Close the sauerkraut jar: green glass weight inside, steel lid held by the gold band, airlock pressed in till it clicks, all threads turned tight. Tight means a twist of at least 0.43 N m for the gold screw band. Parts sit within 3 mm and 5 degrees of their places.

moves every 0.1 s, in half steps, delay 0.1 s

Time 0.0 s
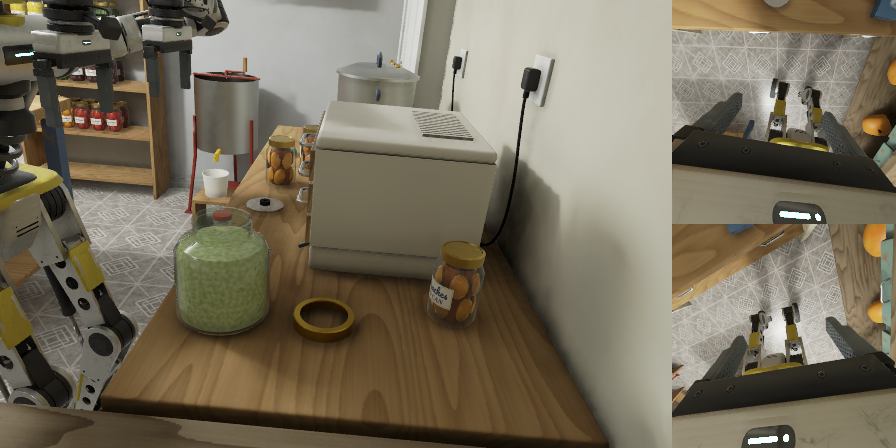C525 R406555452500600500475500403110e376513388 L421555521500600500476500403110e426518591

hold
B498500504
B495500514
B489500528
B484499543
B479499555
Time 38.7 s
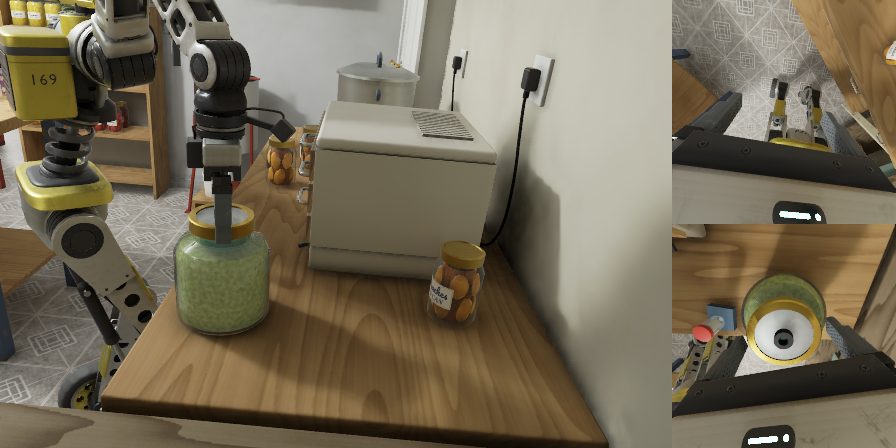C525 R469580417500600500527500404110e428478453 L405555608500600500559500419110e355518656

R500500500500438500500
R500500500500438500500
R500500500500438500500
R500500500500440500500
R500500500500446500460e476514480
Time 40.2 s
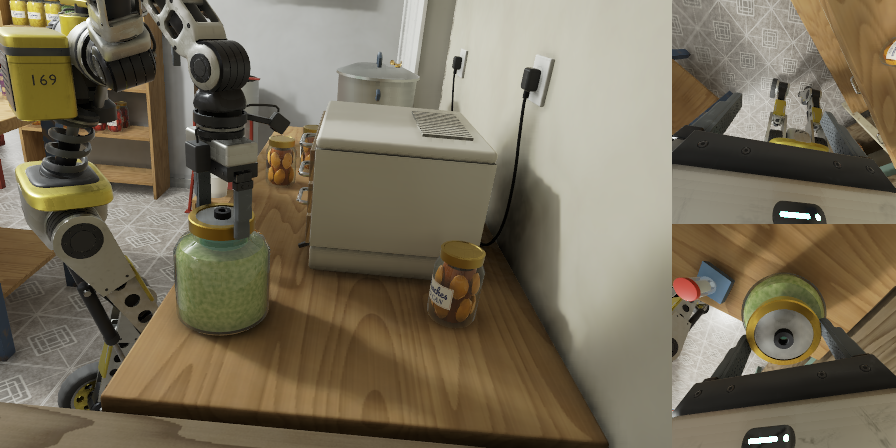C525 R469580417500600500562500421094e423480449 L405555608500600500559500419110e355518656

R500506500498568501500e527496517
R500508500500566500500
R502508499500558500500
R502508499500548500500
R502508499500538500500
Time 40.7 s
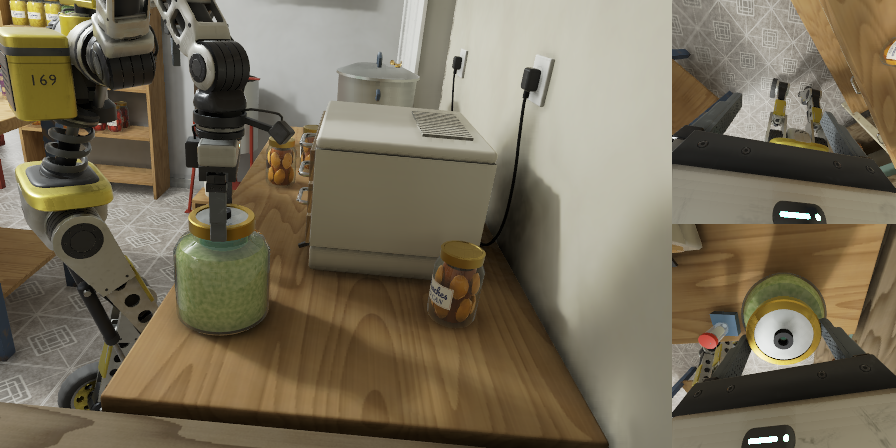C525 R469580417500600500507500400094e430478454 L405555608500600500559500419110e355519656

R502508499500530500500
R500508500500522500500
hold
hold
R500502500500504500516
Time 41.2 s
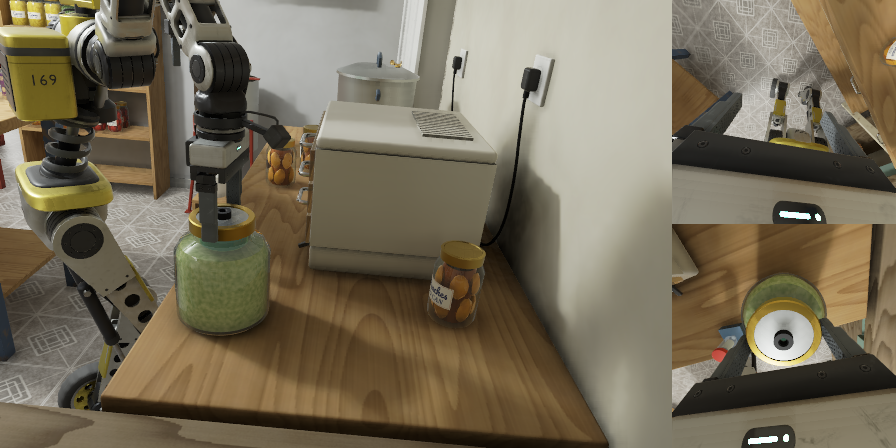C525 R469581417500600500488500401094e432478456 L405555608500600500559500419110e355519656

R500500500500500500500e493500495
Re492500493
hold
R500500500
hold
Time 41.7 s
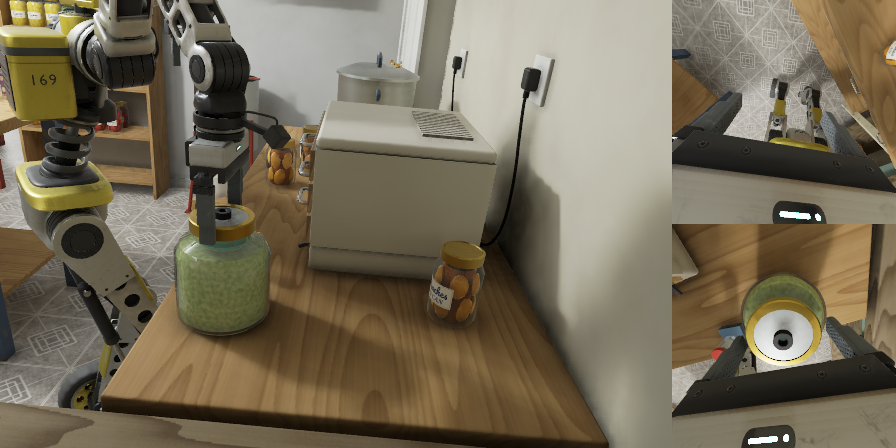C525 R469581417500600500488500401110e431478456 L405555608500600500559500419110e355518656

hold
R497494513507498502500e446512459
R497488513504498502500e395532421
R499482493496500498500e388550416
R503482487e425544445
R503482495497502500500e456530468
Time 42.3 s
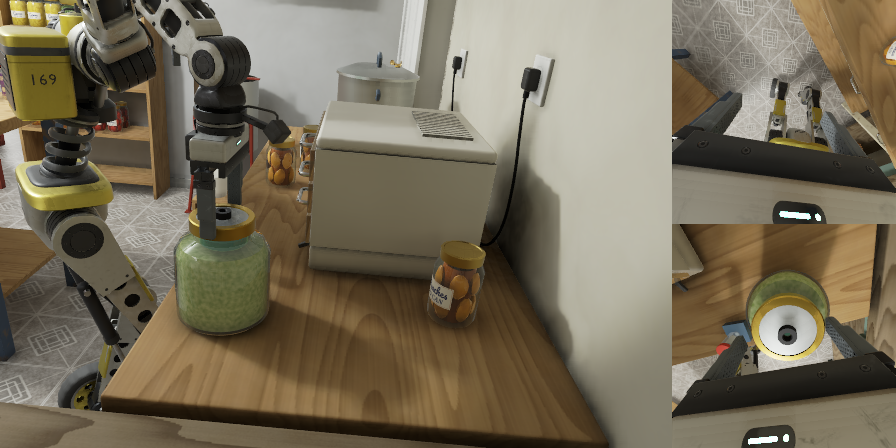C525 R469578417500600501488501401110e415483443 L405554608500600500559500419110e355518656

R502484499e472520481
R502482499e479516486
R500484500500498500500e482516487
R498474520501478502500e458542470
R491460543501456502500e435578452
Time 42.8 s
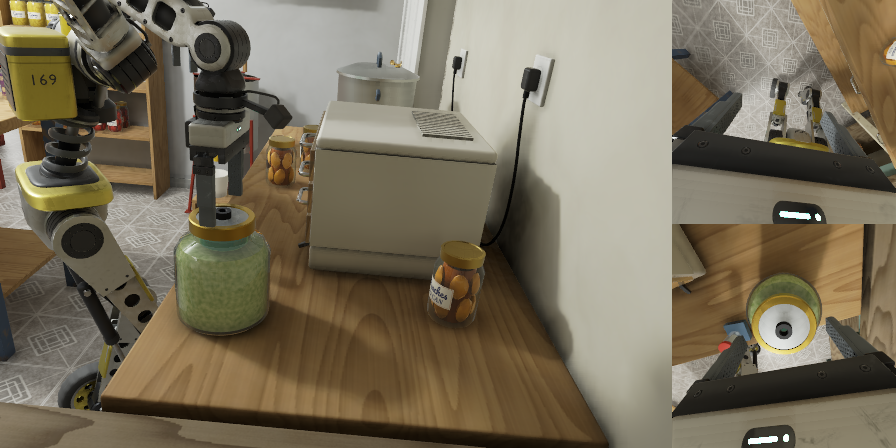C525 R469574417500600500488500401110e406490437 L405555608500600500559500419110e355518656

R486462565500446500500e439584457
R484478588499446498500e460564473
R482498605498442501500e480538485
R481512610500432503500e497522490
R484534601501424502488e508522488
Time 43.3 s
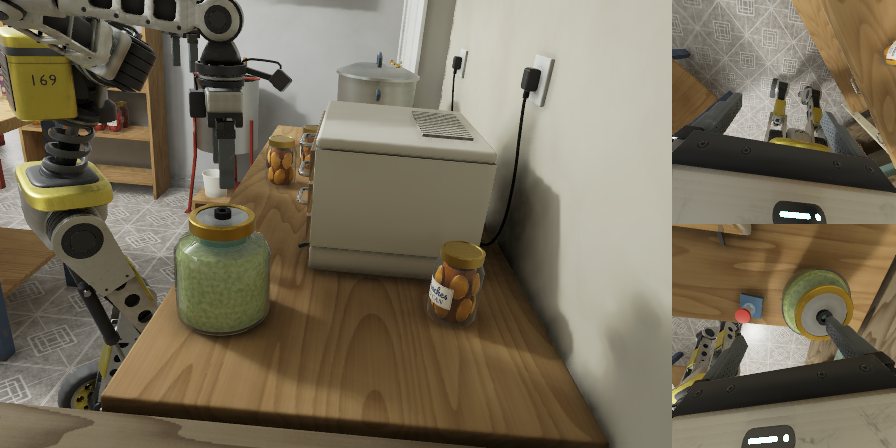C525 R466567436501600499534499406110e394506429 L405555608500600500559500419110e355518656

R485562587503420500500e519530485
R489576566503428500484
R493574542501442502500
R496554521501464502500
R496526508501484502500
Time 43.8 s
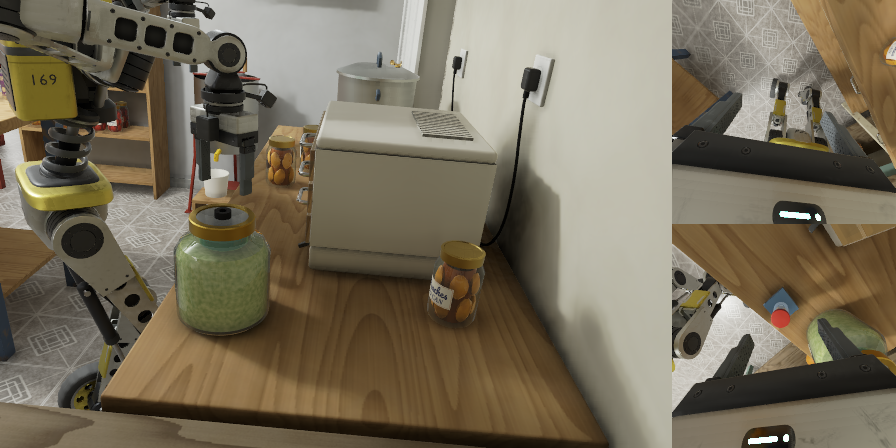C525 R462582455500600499584499445090e398512425 L405555608500600500559500419110e355518656

R498506501
hold
hold
R497522497500500500472
R495542494500500500470
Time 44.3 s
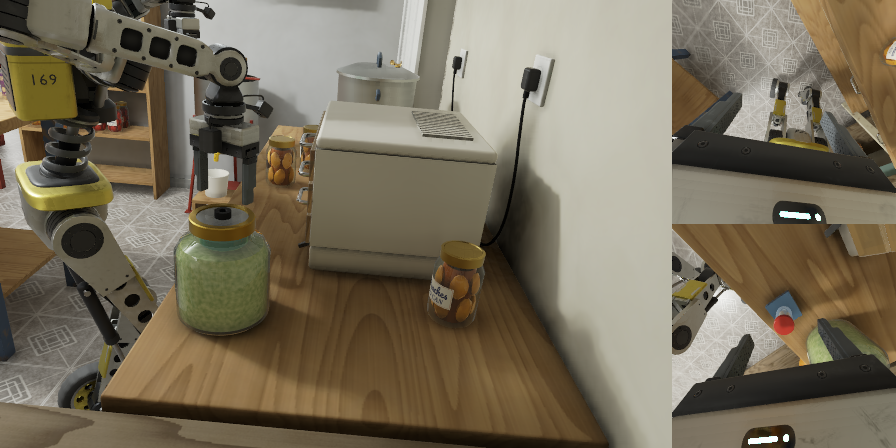C525 R462585457500600500587500451090e400513425 L405555608500600500559500419110e355518656

R495546494e505510496
R497538497e506512495
R500532500
R500530500
R500532500
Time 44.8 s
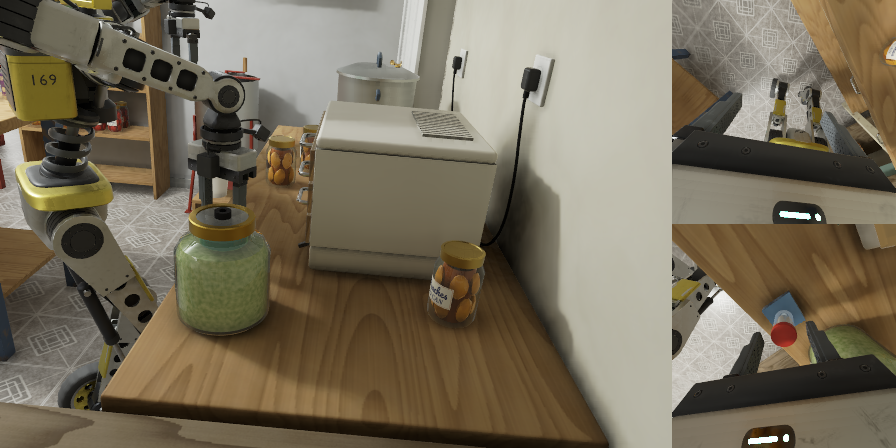C525 R461596456500600500587500452060e402515424 L405555608500600500559500419110e355518656

R500530500
R502518499
R500506500
hold
R500500500500500500460
